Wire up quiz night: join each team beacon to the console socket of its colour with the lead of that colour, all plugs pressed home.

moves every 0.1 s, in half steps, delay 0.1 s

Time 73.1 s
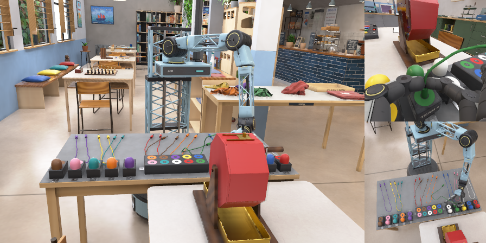C518 R571641554461525411408500540000t500488656i530611668m500510659r470612667e586518661

R500510506t500518488i500496502m500469477r500496502
R500502506t500506495i500507496m500486490r500507496
R502498504t500491502i500516489m500507499r500515489
R502494504t500485503i500515489m500515501r500514489
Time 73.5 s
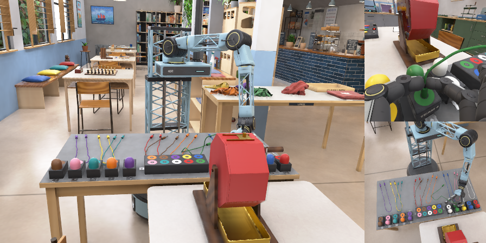C518 R571641554462526411408500540002t500485656i530614666m500511659r470615665e586517662

R506480511t500485503i500508493m500517501r500510492
R510460522t500490501i500506495m500512502r500510491
R517440541504502495500t500497500m500504501e509428529
R521428558511502491500t500500499r500505496
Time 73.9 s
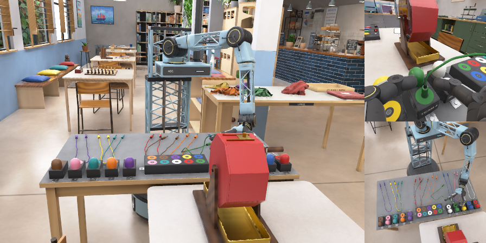C518 R573634559462527412408500540031t500472658i530624658m500526660r470622659e587509665

R525424569517502486500m500499500e498378546
R520430572523500483500r500502498e483370544
R512446569527498478500e465378531
R500466555529496475500
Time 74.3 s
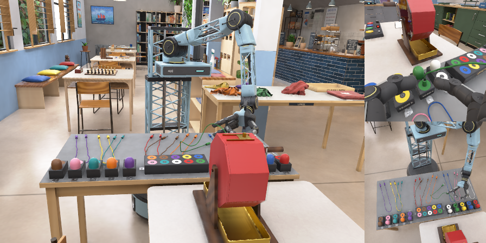C518 R578620573467543416408506539029t500473658i530625657m500525660r470625656e584484673

R488486542530494471500
R481502531530492471500
R475510526530490471500
R472514523532490472500
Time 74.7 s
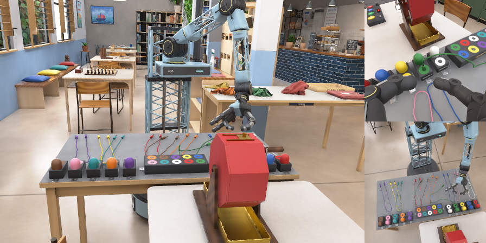C518 R576620580479561424409516537029t500473658i530625657m500525660r470625656e574471672

R469514524532492472500
R471516525532494472500
R471518525533494473500
R470518522532496475500
